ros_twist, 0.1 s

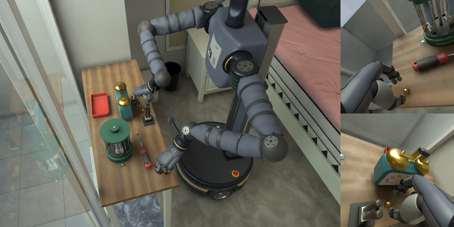R 468 25 57, 0 0 -100, 87 -49 0, 33, tips 15 23 125, 24 70 126, 6 71 126, -10 40 66, -21 40 59. L 413 395 56, 0 0 -100, -90 -43 0, 32, tips 15 -23 125, 24 -70 125, 7 -70 125, -10 -41 66, -21 -39 59. Base. Camera 517 990 1124, -13 -63 -77, -98 18 1

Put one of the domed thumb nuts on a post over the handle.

right_twist: {linear: {x: 0.005, y: 0.000, z: -0.086}, angular: {x: 0.00, y: 0.00, z: 0.00}}
right_gripper: {position: 0.032}
right_thumb: {thumb_x: 0.000, thumb_y: 0.000, thumb_z: 0.000}
right_index: {index_x: 0.000, index_y: 0.000, index_z: 0.000}
right_middle: {middle_x: 0.000, middle_y: 0.000, middle_z: 0.000}
right_ring: {ring_x: 0.000, ring_y: 0.000, ring_z: 0.000}
right_little: {little_x: 0.000, little_y: 0.000, little_z: 0.000}
left_twist: {linear: {x: 0.000, y: 0.001, z: -0.081}, angular: {x: 0.00, y: 0.00, z: 0.00}}
left_gripper: {position: 0.032}
left_thumb: {thumb_x: 0.000, thumb_y: 0.000, thumb_z: 0.000}
left_index: {index_x: 0.000, index_y: 0.000, index_z: 0.000}
left_middle: {middle_x: 0.000, middle_y: 0.000, middle_z: 0.000}
left_ring: {ring_x: 0.000, ring_y: 0.000, ring_z: 0.000}
left_little: {little_x: 0.000, little_y: 0.000, little_z: 0.000}
cmd_vel: {linear: {x: 0.000, y: 0.000}, angular: {z: 0.00}}
